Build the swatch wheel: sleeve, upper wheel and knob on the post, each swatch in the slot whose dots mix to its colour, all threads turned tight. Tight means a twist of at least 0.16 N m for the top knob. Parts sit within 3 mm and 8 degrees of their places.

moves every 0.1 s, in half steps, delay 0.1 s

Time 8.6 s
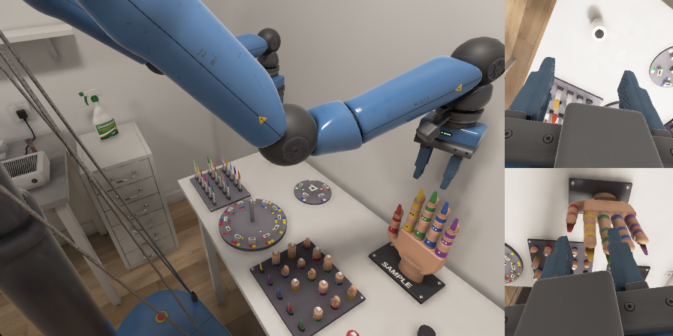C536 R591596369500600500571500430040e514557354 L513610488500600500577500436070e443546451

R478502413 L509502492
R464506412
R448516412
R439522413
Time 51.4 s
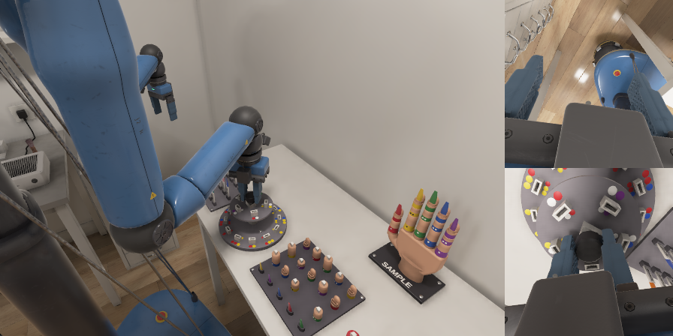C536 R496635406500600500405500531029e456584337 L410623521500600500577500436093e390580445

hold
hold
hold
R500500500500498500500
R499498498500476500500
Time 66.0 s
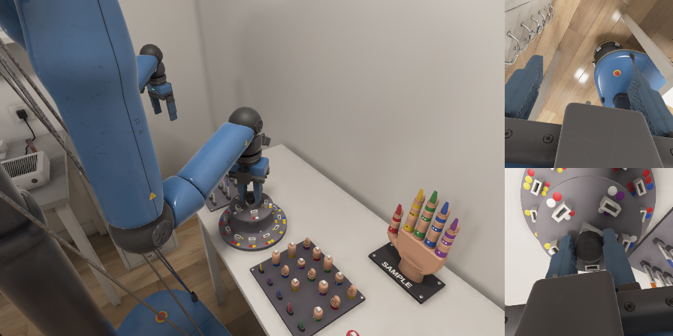C536 R496635406500600500405500532039e456584337 L410623521500600500577500436093e390580445

R499498498500488500500
R499498498500462500500
R500500500500432500500
R500500500500406500500
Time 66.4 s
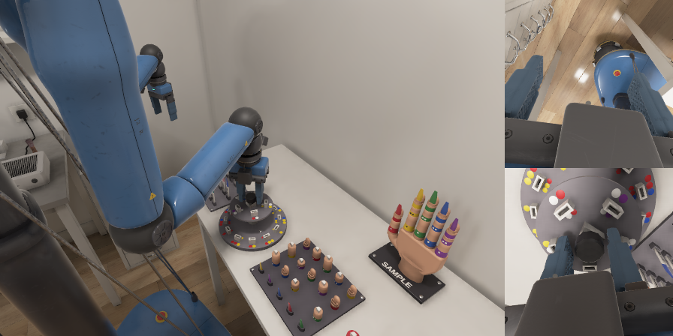C536 R496635406500600500401500512039e456584337 L410623521500600500577500436093e390580445

R500500500500392500500
R500500500500388500500
R500500500500386500500
R500498500500386500500
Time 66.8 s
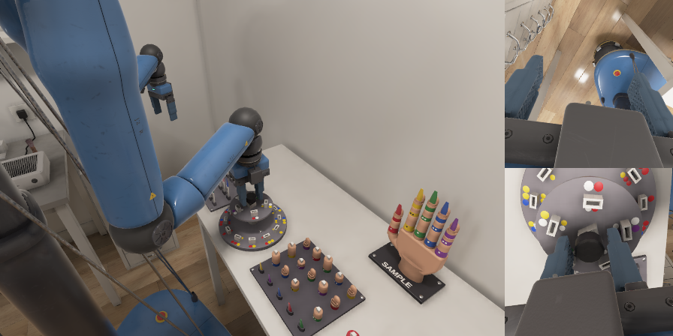C536 R496635406500600500423500436039e456584337 L410623521500600500577500436093e390580445

R500498500500386500500
R500500500500384500500
R500500500500384500500
R500500500500386500500
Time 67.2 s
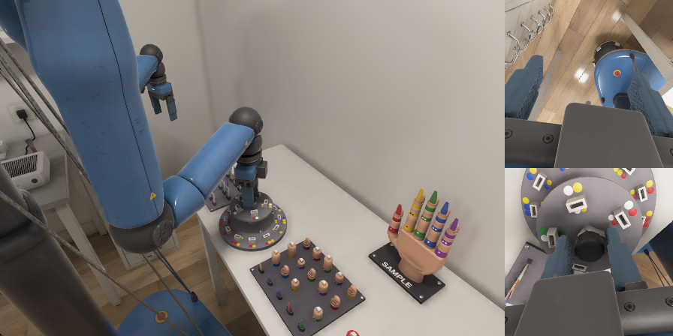C536 R496635406500600500500500400039e456584337 L410623521500600500577500436093e390580445

R500500500500396500500
R499500498500424500500
R499498498500454500461
R500498500500478500500
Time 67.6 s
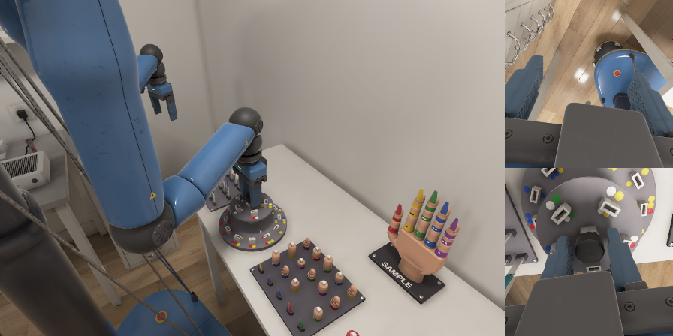C536 R496635406500600500562500422039e456584337 L410623521500600500577500436093e390580445

hold
hold
hold
hold
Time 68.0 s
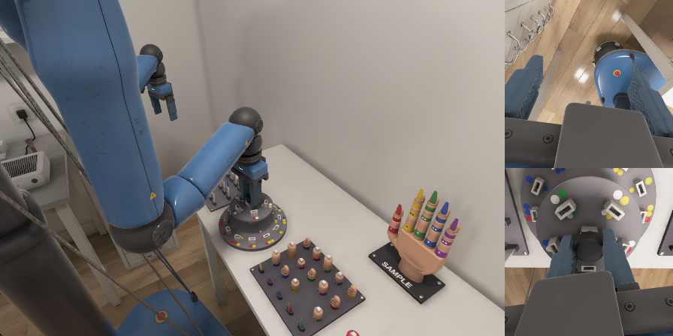C536 R496635406500600500567500425029e456584337 L410623521500600500577500436093e390580445

R500500500500510500500
R500500500500532500500
R500500500500556500500
R500500500500578500500
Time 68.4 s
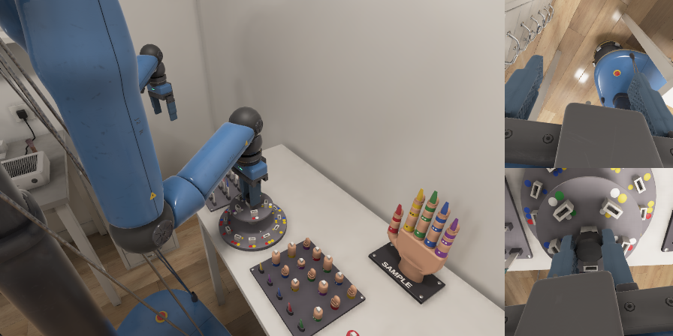C536 R496635406500600500553500415029e456584337 L410623521500600500577500436093e390580445

R500500500500592500500
R500500500500596500500
R500500500500596500500
R500500500500596500500
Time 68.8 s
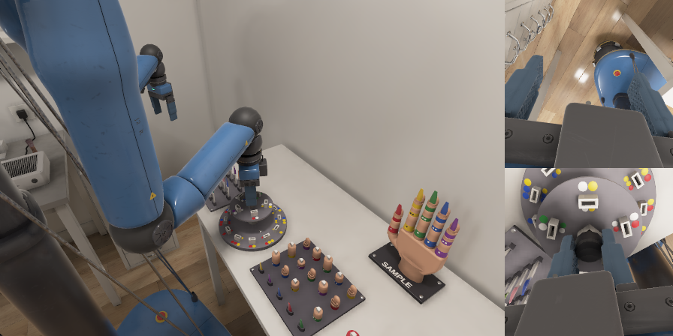C536 R496635406500600500487500401029e456584337 L410623521500600500577500436093e390580445

R500500500500596500500
R500500500500596500500
R500500500500594500500
R500500500500586500500
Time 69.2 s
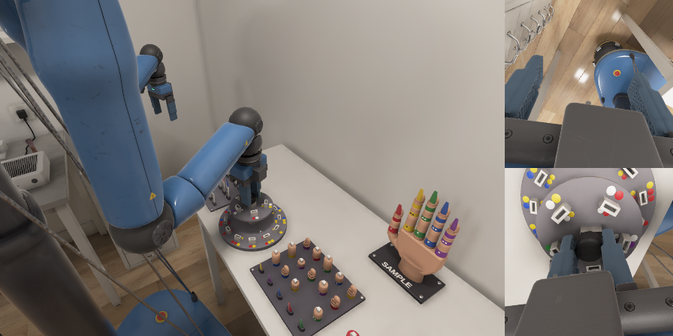C536 R496635406500600500424500434029e456584337 L410623521500600500577500436093e390580445

R500500500500580500500
R500500500500576500500
R500500500500570500500
R500500500500564500500
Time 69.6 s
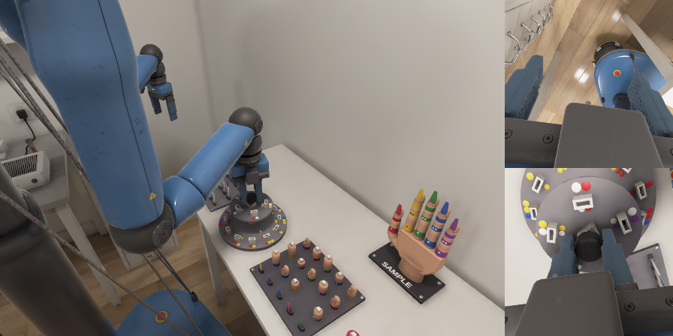C536 R496635406500600500402500482029e456584337 L410623521500600500577500436093e390580445

R500500500500556500500
R500500500500544500500
R500500500500532500500
R500500500500518500500
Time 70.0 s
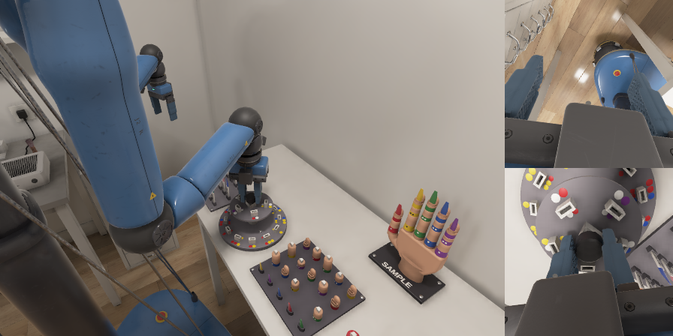C536 R496635406500600500403500524030e456584337 L410623521500600500577500436093e390580445

hold
hold
R499500498500502500513
hold
hold
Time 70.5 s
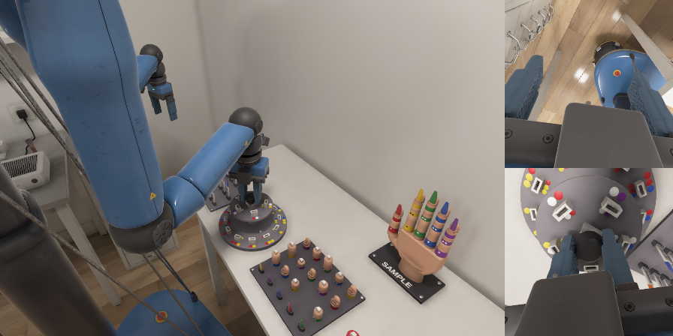C536 R496635406500600500404500529029e456584337 L410623521500600500577500436093e390580445

hold
hold
hold
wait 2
R500496500 L500496500
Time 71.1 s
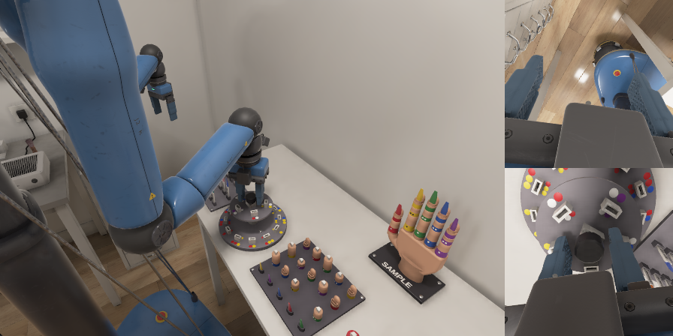C536 R496635406500600500404500530042e456584337 L410623521500600500577500436093e390580445

R500488500e501488502 L500486500e500488500
R500478500e501476502 L500478500e500476500
R500478500e501476502 L500478500e500476500
L499490498
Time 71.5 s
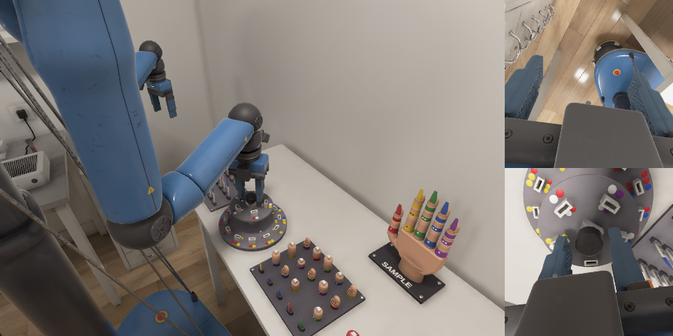C536 R496632406500600500404500530042e456580337 L410619521500600500577500436093e390577445

R500498500
hold
hold
hold
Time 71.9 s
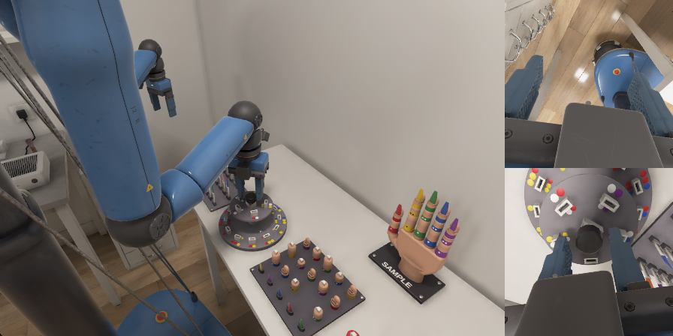C536 R496631406500600500404500530042e456580337 L410619521500600500577500436093e390577445

R500488500
R498476501500498500500
R494462506500488500500
R484448512500476500540
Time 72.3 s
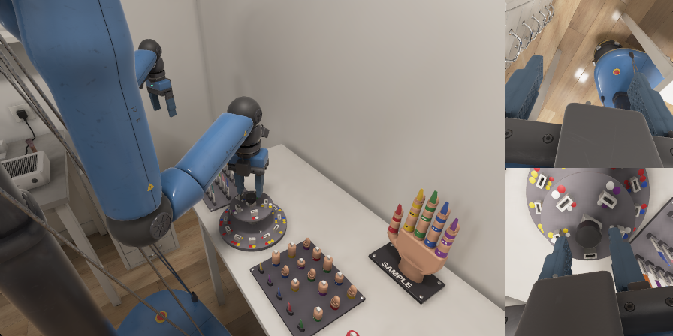C536 R495626407500600500403500526042e456580338 L410619520500600500577500436093e390577445

R466444526500452500540
R451450539498426501540
R440466548498410501540
R436482553500402500540
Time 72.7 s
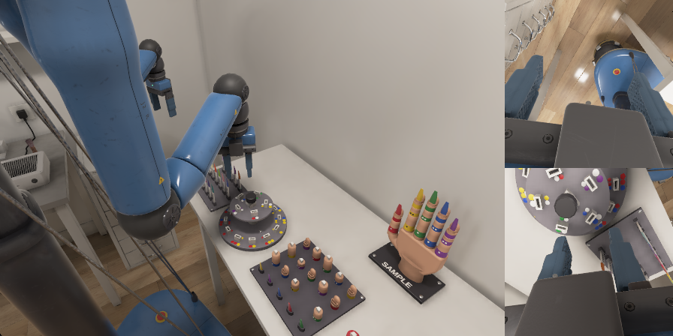C536 R485616414500600500403500475058e459581343 L410619520500600500577500436093e390577445

R434494554501398502536
R432498555501396502500
R432500555501398502500
R432500555500398500500
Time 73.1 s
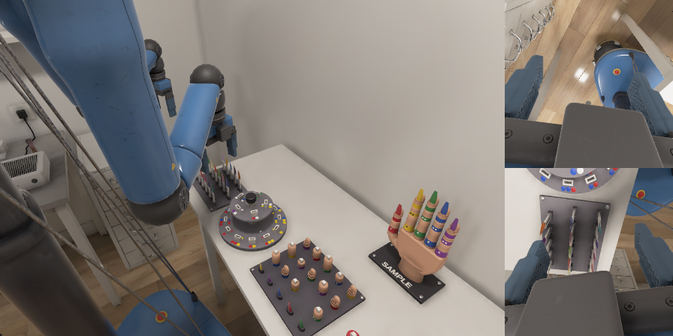C536 R470615426500600500449500414094e460580351 L410619520500600500577500436093e390577445

R431500553500398500500
R433500552501398502500
R440500548499408503500
R449500540500422500500
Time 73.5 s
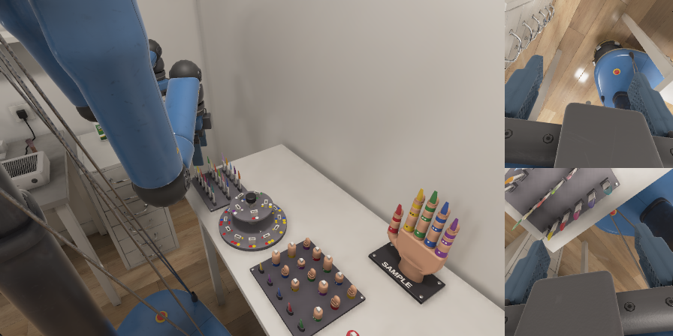C536 R456615438500600500522499402094e459579361 L410619521500600500577500436093e390577445

R464498530501446502500
R479498516501468502500
R491500508500484500500
hold
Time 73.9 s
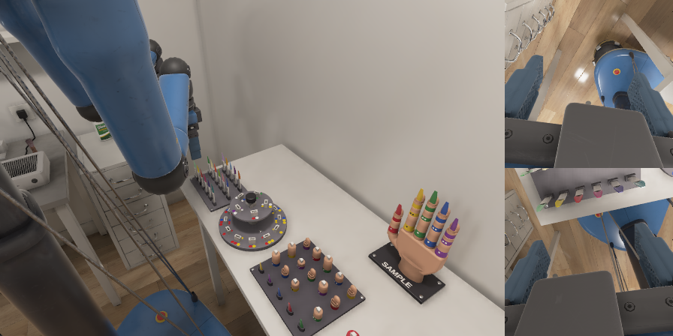C536 R450615442500600500549500413094e457578366 L410619521500600500577500436093e390577445

hold
hold
R501498502501514502460
R501498506500530500460
R498500513500552500460
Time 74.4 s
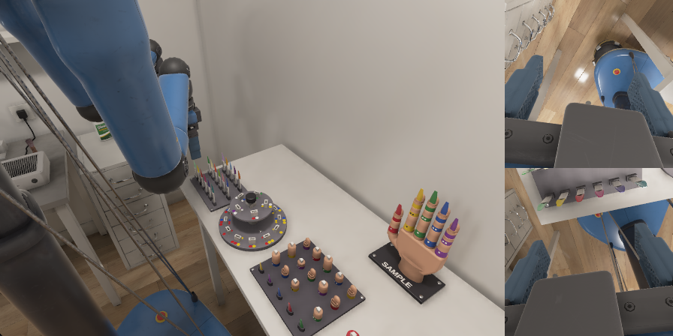C536 R450615443500600500543500410094e457578366 L410619521500600500577500436093e390577445

R497500518500574500500
R499500523500592500500
R499500526500600500460
R498504524500602500460
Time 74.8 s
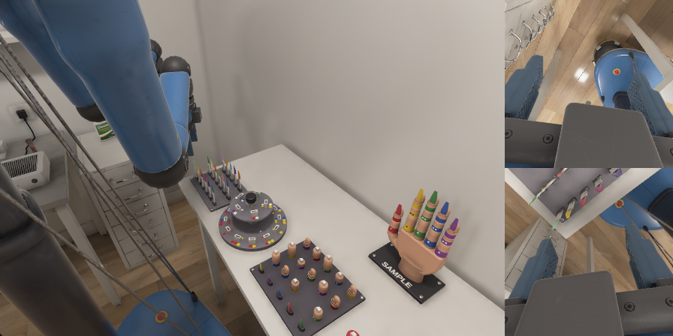C536 R450615447500600500485500401061e457576371 L410619521500600500577500436093e390577445

R498510524502600499464
R498536522502588499500
R498564517500572500500
R500584512500550500500
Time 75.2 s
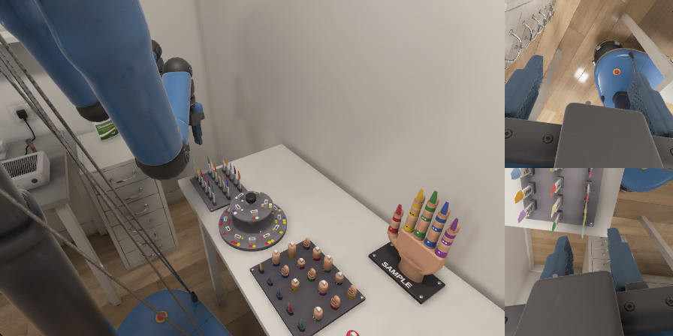C536 R450621452500600500424500435025e457575374 L410619521500600500577500436093e390577445

R501592506502528499500
R501586502503512501500
R499572498
R499550498500500500500
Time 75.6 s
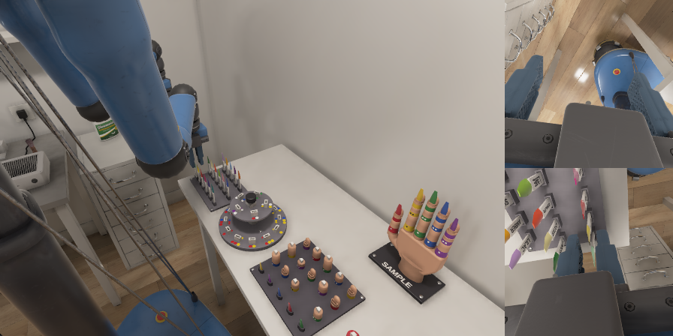C536 R450640454500600500413500451018e457575374 L410619521500600500577500436093e390577445

R500530500
R500512500
hold
hold
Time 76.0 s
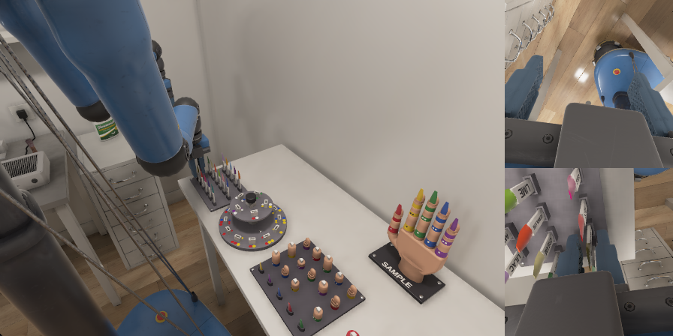C536 R450646454500600500413500451018e457575375 L410619521500600500577500436093e390577445

hold
R500500500500500500482
hold
R500500500
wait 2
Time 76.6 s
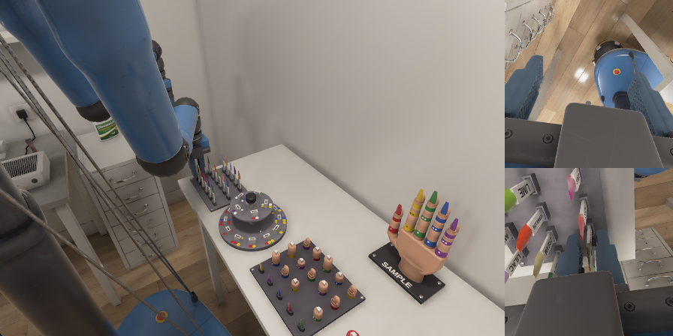C536 R450646454500600500413500451006e457575375 L410619521500600500577500436093e390577445

hold
R500496500
R500482500
R502464499
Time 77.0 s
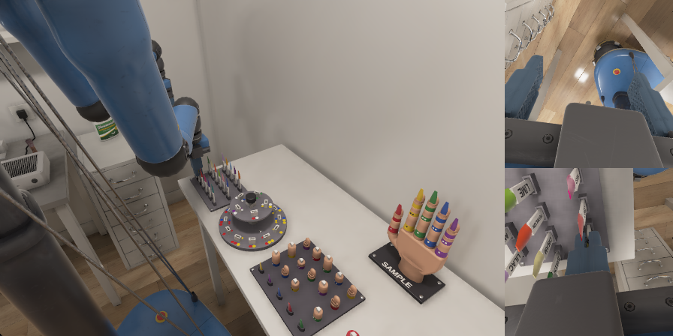C536 R450645453500600500413500450002e457575375 L410619521500600500577500436093e390577445

R502438499
R502416496500496500500
R514406485500484500500
R530408472500472500500
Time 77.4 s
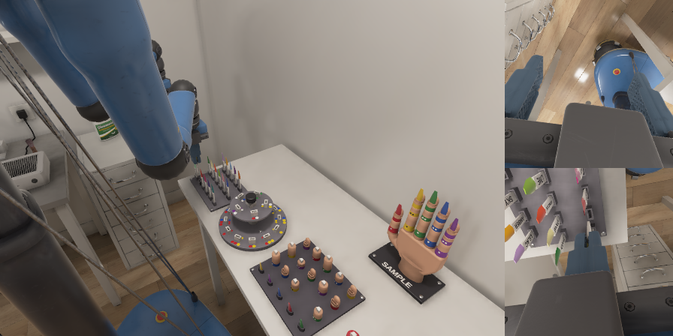C536 R451628452500600501416500446002e457576372 L410619521500600500577500436093e390577445

R551430452498452501500
R570456437497434499500
R578478428499426498500
R583494423499420498500
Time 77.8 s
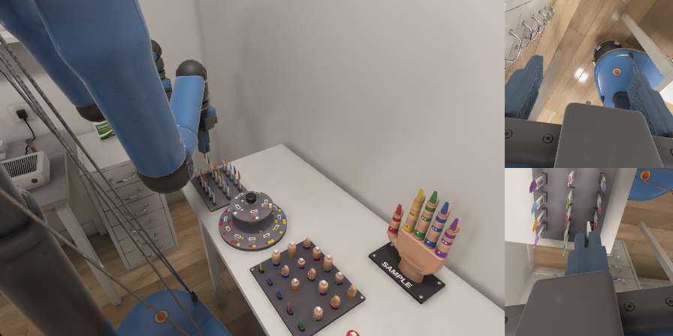C536 R465617440500600501448500415002e461579362 L410619521500600500577500436093e390577445

R584500422499420498500
R584502425499420498500
R584502425499418498500
R583502423499418498500
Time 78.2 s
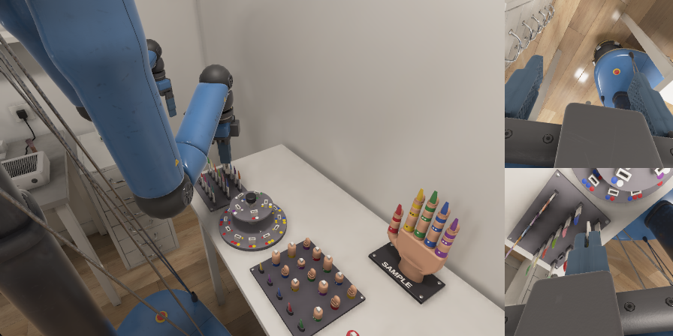C536 R483617423500600501506501400002e461580349 L410619520500600500577500436093e390577445

R583500423499420498500
R584502425497420499500
R582514426497422499500
R578530428499426498500
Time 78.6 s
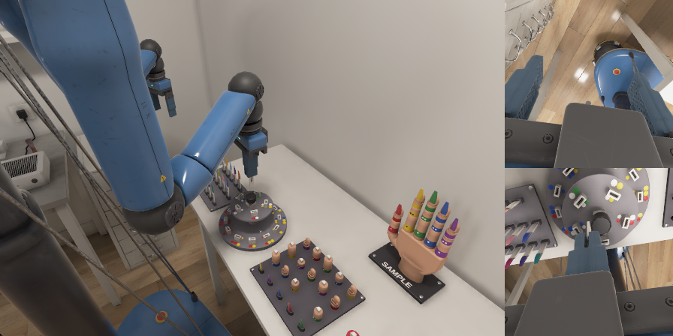C536 R501618407499600500561501421002e459581343 L410619520500600500577500436093e390577445

R565556440499436498500
R549578453499452498500
R530584472499472498500
R514576488499486498500
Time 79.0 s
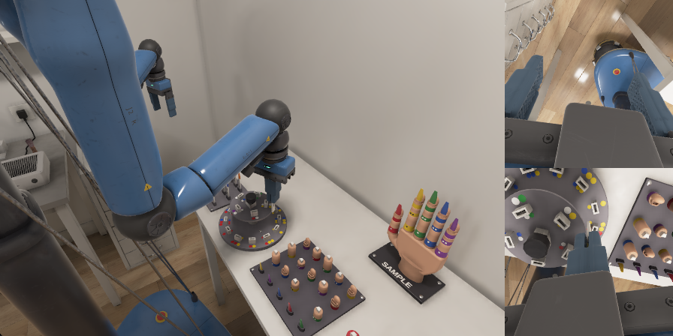C536 R512632397499600500585501448002e456581340 L410619520500600500577500436093e390577445

R504554495
R502532499
R500514500
hold
